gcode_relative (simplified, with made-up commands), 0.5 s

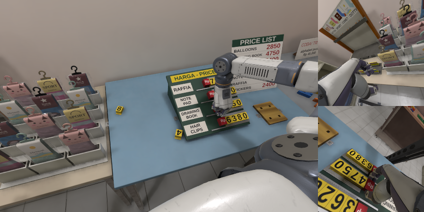R 385 -516 78, 33 -10 -94, -91 22 -35, 28, tips 15 26 124, 23 69 125, 6 69 125, -10 42 56, -22 41 51. L 468 391 207, 0 0 -100, -97 -25 0, 37, tips 15 -20 124, 24 -73 125, 6 -73 125, -10 -41 66, -21 -39 59. Base. Head -31 49. Camera 114 -37 638, 56 -33 -76, -51 -86 0

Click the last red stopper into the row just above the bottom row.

T1 G91 G1 X4.7 Y-0.3 Z-11.1 A0.0 B0.0 C0.0 S13.4
T2 G91 G1 X0.0 Y0.0 Z0.0 A0.0 B0.0 C0.0 S37.5
